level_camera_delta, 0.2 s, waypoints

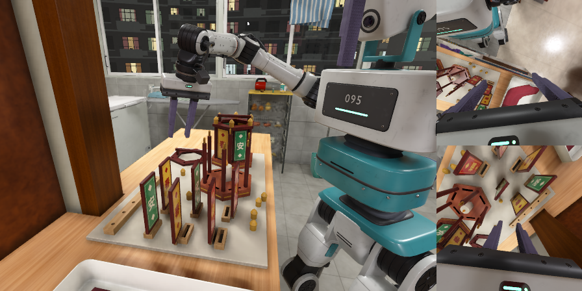R -115 190 637, -21 96 18, -92 -13 -38, 38. L 230 -13 322, 0 100 0, 30 0 -95, 128. Base. Camera 442, 0 34 94, 100 -1 0

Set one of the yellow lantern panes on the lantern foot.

R486505487493516496500 L500500500500500500500 B500500500
